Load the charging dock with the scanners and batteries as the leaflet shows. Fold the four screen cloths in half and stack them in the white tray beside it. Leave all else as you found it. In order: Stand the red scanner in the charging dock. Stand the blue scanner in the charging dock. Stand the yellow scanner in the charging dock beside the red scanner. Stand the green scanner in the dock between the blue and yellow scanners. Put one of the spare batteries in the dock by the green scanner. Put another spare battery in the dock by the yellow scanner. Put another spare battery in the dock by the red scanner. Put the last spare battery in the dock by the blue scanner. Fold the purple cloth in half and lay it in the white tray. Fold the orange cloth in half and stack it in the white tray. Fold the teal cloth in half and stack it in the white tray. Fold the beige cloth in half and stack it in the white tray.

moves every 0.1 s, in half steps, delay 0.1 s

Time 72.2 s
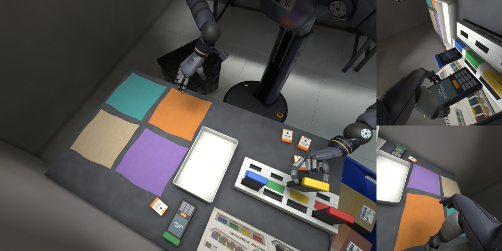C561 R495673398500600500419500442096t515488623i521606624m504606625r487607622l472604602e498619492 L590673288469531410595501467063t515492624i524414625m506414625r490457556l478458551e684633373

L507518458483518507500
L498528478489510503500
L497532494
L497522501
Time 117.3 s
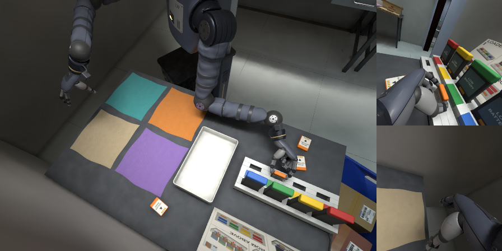C561 R372673384500600500412500452096t515488623i521606624m504606625r487607622l472604602e386619477 L581707307461550423411500545026t516481624i515426625m506455563r490457556l478458551e507692389

hold
L498512499t498482496
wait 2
L498508499
L498506499
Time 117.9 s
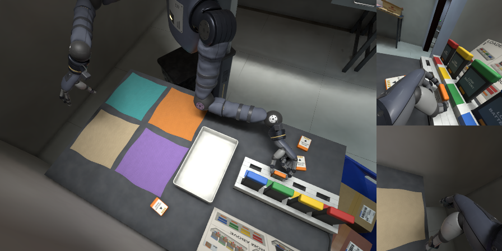C561 R372673384500600500412500452096t515488623i521606624m504606625r487607622l472604602e386619477 L581707307461550423411501545026t516481624i515426625m506455563r490457556l478458551e507692389

L498504499
L500502500
L500498500
L500496500
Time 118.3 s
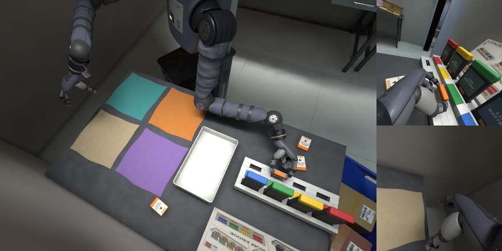C561 R373673384500600500412500452096t515488623i521606624m504606625r487607622l472604602e386619477 L581707307461550423411500545026t515481624i515426625m506455563r490457556l478458551e507692389

L500494500
L500494500
L500494500
Lt502481496i503519496
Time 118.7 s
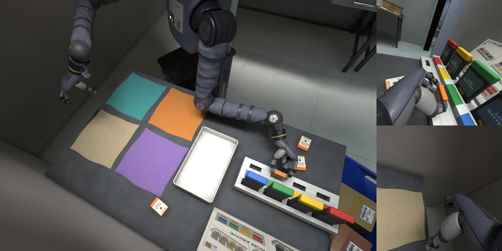C561 R373673384500600500412500452096t515488623i521606624m504606625r487607622l472604602e386619477 L581706307461550423411500545026t513481624i515426625m506455563r490457556l478458551e507692389

hold
hold
L500502500
L500504500
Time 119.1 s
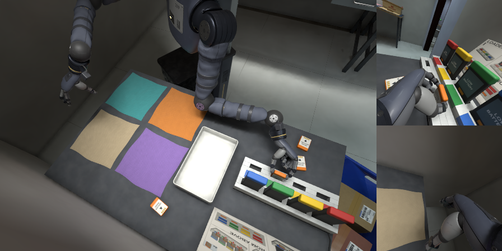C561 R373673384500600500412500452096t515488623i521606624m504606625r487607622l472604602e386619477 L581705307461550423411500545026t513481624i516426625m506455563r490457556l478458551e507692389

L500506500
Lt503481497
L501504503
hold
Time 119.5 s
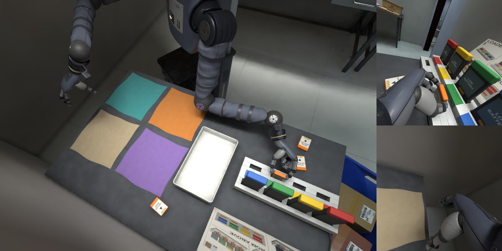C561 R373673384500600500412500452096t515488623i521606624m504606625r487607622l472604602e386619477 L581706307461550423411500545026t514481624i516426625m506455563r490457556l478458551e507692389

L500502500
hold
Lt501486497i501514497
Lt500495499i500505499
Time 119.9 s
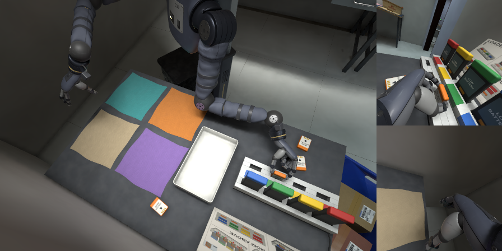C561 R373673384500600500412500452096t515488623i521606624m504606625r487607622l472604602e386619477 L581707307461550423411500545026t515481625i516426625m506455563r490457556l478458551e507692389

Lt500501500i500499500
Lt500502500i500498500
Lt500503500i500497500
Lt500504500i500496500
Lt500508500i500492500m500501505r500502504l500501502
Li500494500m500502507l501502505
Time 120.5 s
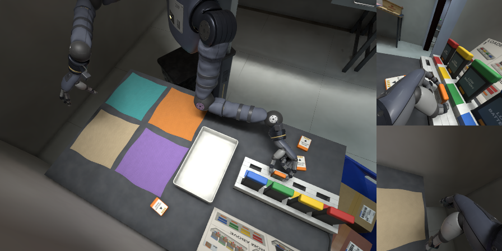C561 R373673384500600500412500452096t515488623i521606624m504606625r487607622l472604602e386619477 L581707307461550423411500545033t515485625i515421625m506455563r490457556l478458551e507692389

Lm500502508r500502507l500501504
Lt500501500m500500506r500500504
Lm500499504r500500502l501501503
Lm500499503r500500502
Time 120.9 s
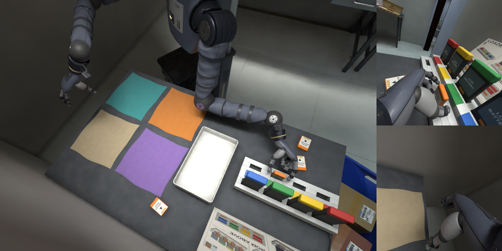C561 R373673384500600500412500452096t515488623i521606624m504606625r487607622l472604602e386619477 L581707307461550423411500545040t515491625i515416625m506457572r490459562l478460556e507692389

Lr500500502l501501503
Lr500500502
Lr500500502
L501496503l500500501
L508482515r500501501
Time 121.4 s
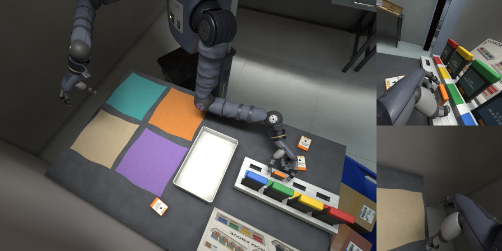C561 R373673384500600500412500452096t515488623i521606624m504606625r487607622l472604602e386619477 L581707307461550423411500545040t515491625i515416625m506456574r490459565l479461559e507692389

L517466532
L521460541509500496500
L524462540516502491500e525504509
L525470530526502487500
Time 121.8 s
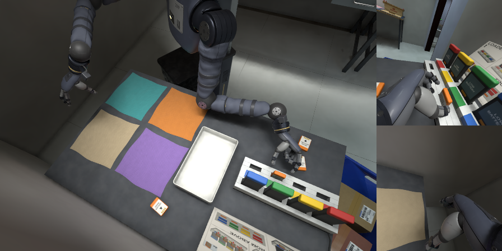C561 R373673384500600500412500452096t515488623i521606624m504606625r487607622l472604602e386619477 L585700314462555425411500545040t515491625i515416625m506456574r490460566l479461560e510693392

L526478519529502484500
L526482512531502485500
L527484510531502485500
L527486508532502483500
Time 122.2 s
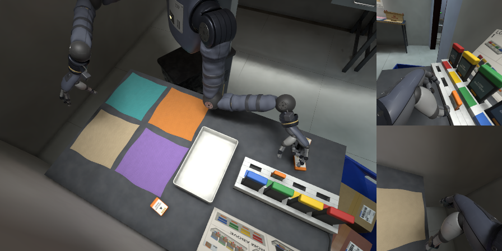C561 R373673384500600500412500452096t515488623i521606624m504606625r487607622l472604602e386619477 L591696318468573439411500546040t515491625i515416625m506456574r490460566l479461560e518694392

L527488508530502482500
L527492510530502482500
L526496514531502485500
L527498517531502485500
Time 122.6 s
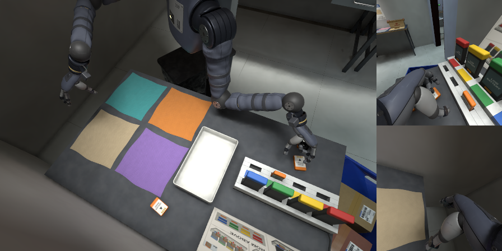C561 R373673384500600500412500452096t515488623i521606624m504606625r487607622l472604602e386619477 L597695321478588458412500547040t515491625i515416625m506456574r490460566l479461560e527693392

L528502520530502482500
L527504522530502482500
L526504523530502482500
L526506523530504482500
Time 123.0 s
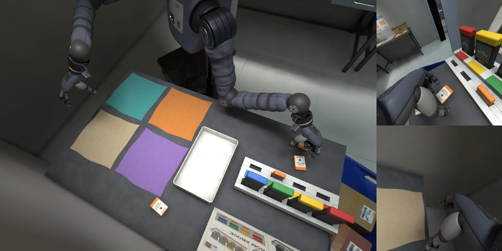C561 R373673384500600500412500452096t515488623i521606624m504606625r487607622l472604602e386619477 L602695325487596476413500548040t515491625i515416625m506456574r490460566l479461560e536692393

L526510523530504482500
L526510523531502485500
L524512522531502485500
L523512520530502482500
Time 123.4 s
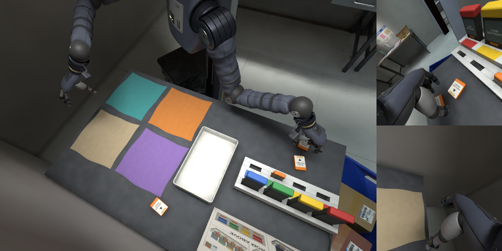C561 R373673384500600500412500452096t515488623i521606624m504606625r487607622l472604602e386619477 L609698332501600502414500550040t515491625i515416625m506456574r490460566l479461560e543690396

L522516519530502482500
L520520518530504482500
L519524515528504481500
L517528514528502481500
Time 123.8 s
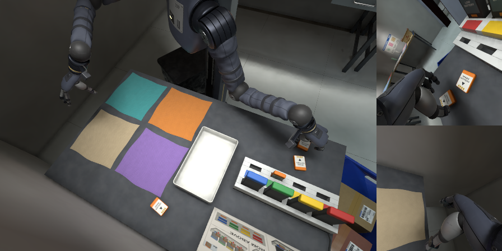C561 R373673384500600500412500452096t515488623i521606624m504606625r487607622l472604602e386619477 L614701337514596523415500552040t515491625i515416625m506456574r490460566l479461560e548689399

L517528514528502481500
L512524511524502486500
L508518507516502491500
L505508503507502495500
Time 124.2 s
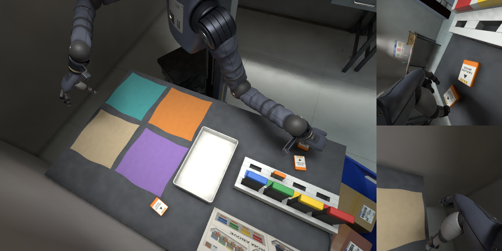C561 R373673384500600500412500452096t515488623i521606624m504606625r487607622l472604602e386619477 L618706340525588541416500554040t515491625i515416625m506456574r490460566l479461560e550688401

L502502501
hold
hold
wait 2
L499510502
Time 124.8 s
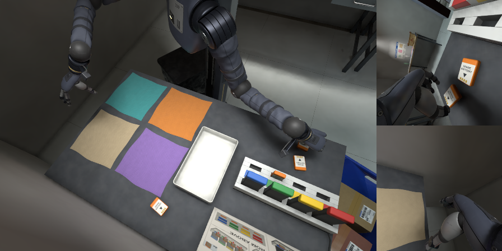C561 R373673384500600500412500452096t515488623i521606624m504606625r487607622l472604602e386619477 L618707340527587542416500554040t515491625i515416625m506456574r490460566l479461560e550688402

L499520502500498500500
L499530502
L502534501
L502536501
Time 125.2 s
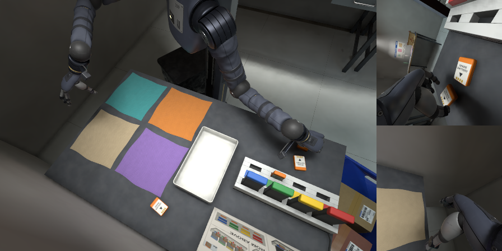C561 R373673384500600500412500452096t515488623i521606624m504606625r487607622l472604602e386619477 L618712340527587542415500553040t515491625i515416625m506456574r490460566l479461560e549689402

L501534503
L499528502
L500518500
L500508500
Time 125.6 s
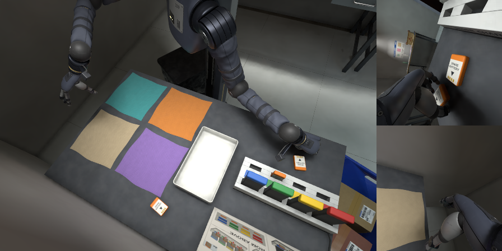C561 R373673384500600500412500452096t515488623i521606624m504606625r487607622l472604602e386619477 L618718341527587542415500553040t515491625i515416625m506456574r490460566l479461560e547689403

L500502500
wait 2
Lt500492500i500509500
Lt500499500i500503500
Lt500494500i500507500m500500499r500500499l500500499
